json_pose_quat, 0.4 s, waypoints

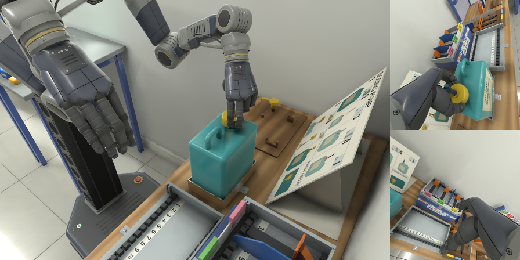R 517 -152 397, 0 0 -100, 100 0 0, 96, tips 15 -12 123, 21 106 124, 4 106 125, -13 107 122, -28 104 102. L 532 180 220, 0 1 -100, -71 70 1, 46, tips 16 -14 124, 24 -75 126, 6 -75 125, -10 -40 59, -21 -40 53. Base. Camera 878 -307 694, -53 53 -66, 74 67 -5
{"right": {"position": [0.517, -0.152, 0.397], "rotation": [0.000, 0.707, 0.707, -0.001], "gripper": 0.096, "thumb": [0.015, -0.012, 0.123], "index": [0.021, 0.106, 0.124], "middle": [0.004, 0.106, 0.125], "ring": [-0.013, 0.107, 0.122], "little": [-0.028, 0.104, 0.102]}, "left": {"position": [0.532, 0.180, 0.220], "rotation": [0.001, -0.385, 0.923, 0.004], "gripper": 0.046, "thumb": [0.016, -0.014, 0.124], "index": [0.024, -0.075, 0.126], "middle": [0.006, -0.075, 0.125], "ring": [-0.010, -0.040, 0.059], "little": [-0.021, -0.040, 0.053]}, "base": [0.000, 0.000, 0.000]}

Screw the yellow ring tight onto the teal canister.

{"left": {"position": [0.532, 0.180, 0.219], "rotation": [-0.002, -0.195, 0.981, 0.000], "gripper": 0.031, "thumb": [0.017, -0.041, 0.119], "index": [0.023, -0.062, 0.123], "middle": [0.007, -0.063, 0.122], "ring": [-0.010, -0.041, 0.057], "little": [-0.021, -0.041, 0.052]}}
